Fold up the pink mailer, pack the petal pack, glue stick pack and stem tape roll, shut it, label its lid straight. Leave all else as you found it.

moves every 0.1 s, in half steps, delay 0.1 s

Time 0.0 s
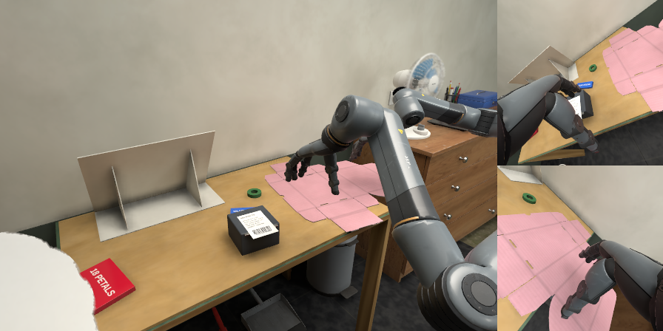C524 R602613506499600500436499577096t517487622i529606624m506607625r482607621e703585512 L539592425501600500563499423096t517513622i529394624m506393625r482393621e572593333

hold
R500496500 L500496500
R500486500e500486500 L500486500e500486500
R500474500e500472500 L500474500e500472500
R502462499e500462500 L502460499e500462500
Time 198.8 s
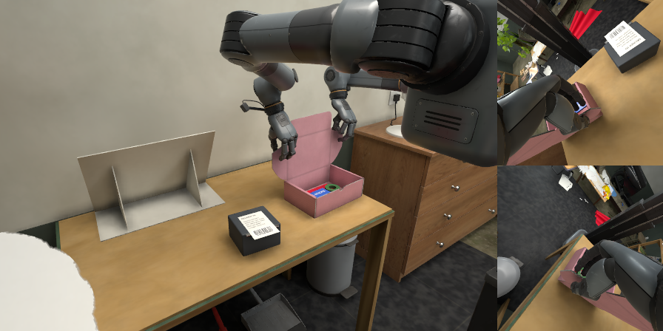C524 R581598532472595514551527419022t517528623i525566624m506566625r487540567e638539482 L523598489497595531442473577021t517472623i525434624m506435624r487459567e497507418

Rt500504500i500496500m500495500 Li500505500m500504500
Rt500503500i500496500m500495500 Lt500497500i500505500m500504500
Rt500503500i500496500m500495500 Lt500497500i500505500m500504500
Rt500503500i500495500m500495500 Lt500497500i500505500m500504500
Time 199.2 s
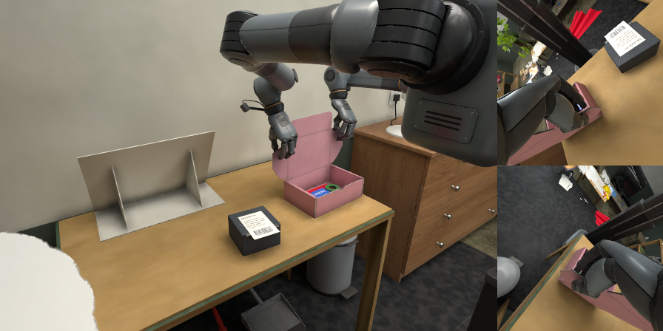C524 R581598532472595514551527419011t517532623i525560625m506559625r487540567e638539482 L523598489497595531442473577011t517468623i525441625m506440624r487459567e497507418

Rt500503500i500495500m500494500 Lt500496500i500505500m500505500
Rt500504500i500495500m500499500 Lt500501500i500505500m500505500
Rt500504500i500495500 Li500504500m500505500
Rt500502500 Lt500498500i500501500m500500499
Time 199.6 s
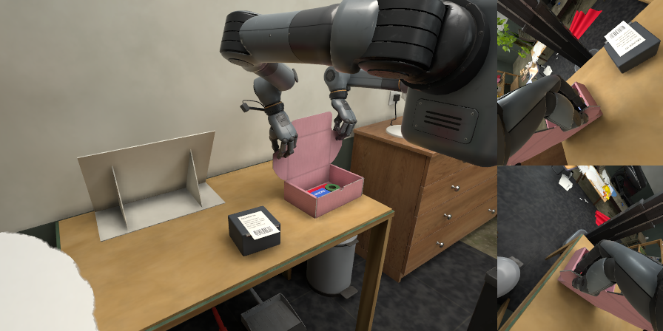C524 R581598532472595514551527419003t517536624i524554625m506556625r487540567e638539482 L523598489497595531442473577004t517467623i524447625m506447625r487459567e497507418

Rt500503499i500498499m500496499r500500499 Lt500492499i500502499m500501499r500500498
Rt501507498i500497498m500494498r500500497 Lt501488497i500504498m500502498r500500497
Rt501510496i500496497m500493497 Li500505498r500500497
Rt501509497m500495498r500500497 Lt501490497i499507498m500504499r500500497
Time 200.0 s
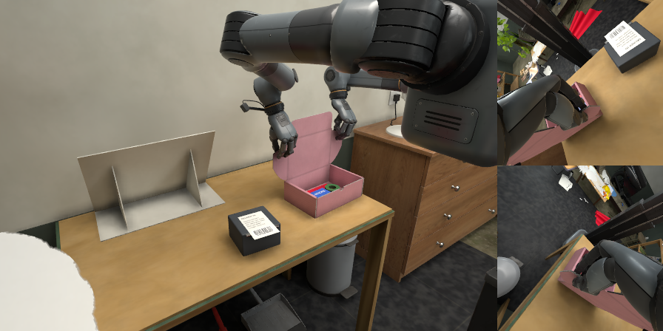C524 R581598532472595514551527419000t517537623i524554624m506554625r487540565e638539482 L523598489497595531442473577000t517464623i524447625m506447623r487459565e497507418

Rt501509497i500495499m500494498r500500497 Lm500504499r500500497
Rr500500497 Lt501491497r500500497
Rr500500497 Lr500500497
R500500500r500500497
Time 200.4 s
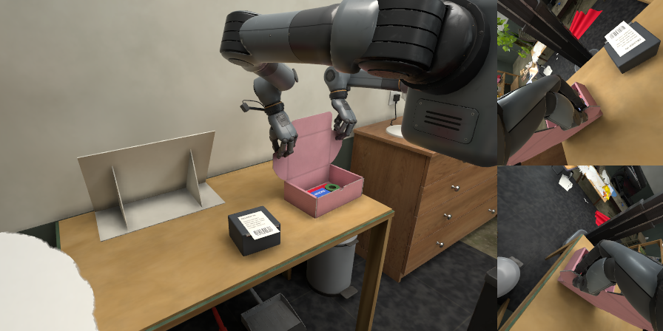C524 R581598532472595514551527419000t517537623i524553625m506553625r487540561e637539482 L523598489497595531442473577000t517464623i524448625m506448624r487459561e497507418

Lr500499497
R501500495500512500500t501510497r500501497 L502500496500488500500
R503502489500532500500 L509500492500468500500
R504502484500546500500 L515500489500456500500i500505497r500499498
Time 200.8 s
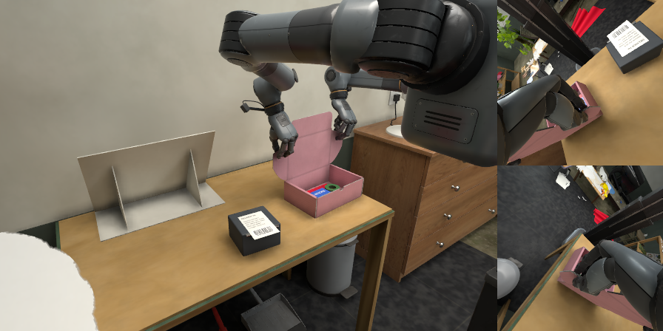C524 R582598531474595517542527414000t517537623i524552624m506553625r487541557e639541482 L523598489493595531434473570000t517464623i524449625m506448624r487458558e496506417

R504504479500550500500r500501499 L516500488500450500500e485486483
R501504478500550500500 L517500490500450500500e488482484
R500504479500550500500 L518500492500450500500t502489497i500503499e490480487
R499502478500550500500e524536477 L520500495502450499500e493480488
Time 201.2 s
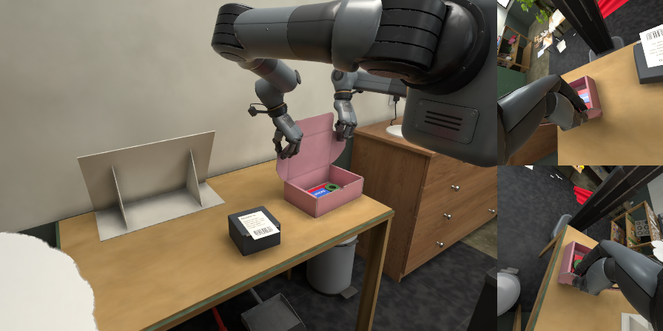C524 R583598528481595525513527405000t517536624i524551624m506553625r487542557e644545479 L526598486483595526415473546000t516465623i524450623m506447624r486458556e494504414

R496502477502550499500i500499499r500501500e522536474 L521500497502452499500
R493502476503550501500 L524500498503452501500i500501500m500504498
R490502476501550502500 L524498502501450502500
R489502477501550502500 L525498504500450500500
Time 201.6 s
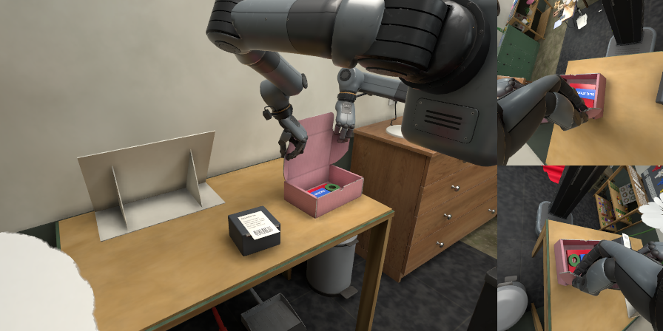C524 R583598524492595531477528407000t517536624i524552624m506552625r486543556e649553475 L530598485474595519405472512000t517465624i524450624m506448624r486458556e492499412

R488502479501550502500 L524498505502450499500e510472508
R486502480500550500500 L522498506503452501500e516462512
R484500481500550500500 L523498507503452501500
R484500481501550502500 L524500509503450501500
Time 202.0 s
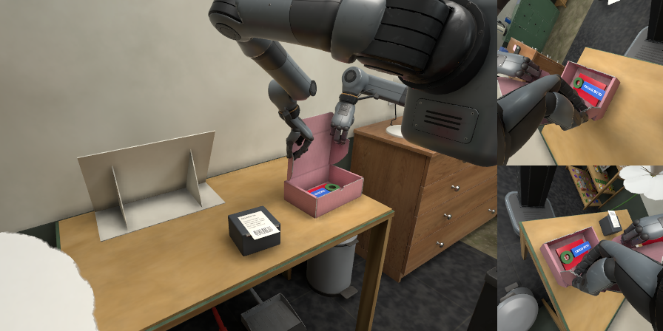C524 R581599520503595532445529422000t517536624i524552624m506551624r486543557e652558470 L534599485469595508407471476000t517465624i524449624m506448624r486458556e494493414

R484502481505550504500 L522498510505450501500
R483502480505548504500e508528465 L524500509506452503500
R483502480505548504500m500498498 L525500506506452503500
R487506478508546509500 L523506500512456505500e481540490
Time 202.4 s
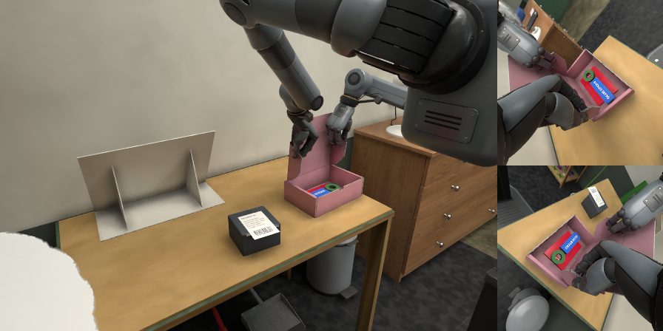C524 R578599516513594531420528448000t517536624i524553624m506551624r486543557e654564464 L538599486465594499423471444000t517465624i524449624m506449623r486458556e499487417

R496512473516538516500 L524512493521462508500e462572474
R505520465524528521500 L526518480529470513500e461586469
R514528460529516525500 L529526469534482519500
R519534457535506528500t505512496m500499500 L529534462537494524500
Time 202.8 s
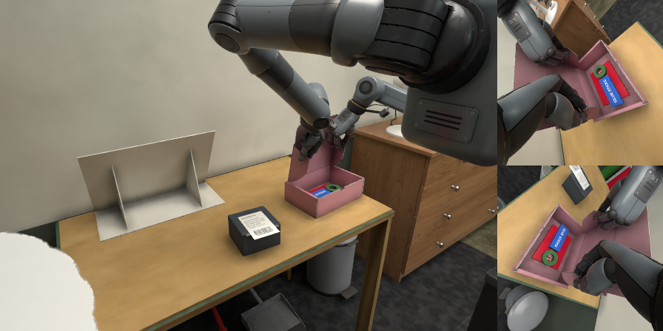C524 R579601511510591541406522474000t514536623i524553624m506551623r486543556e661571453 L543601484458591505441477422000t515465624i524449624m506450623r486458556e494499414

R524540458538496526500 L526542462539502528500
R524542463540488521500 L522544462534512531500
R524542470539480512500 L514542464527520535500i500504499m500501500e515552510
R521534481534478506500 L507534473518522531500
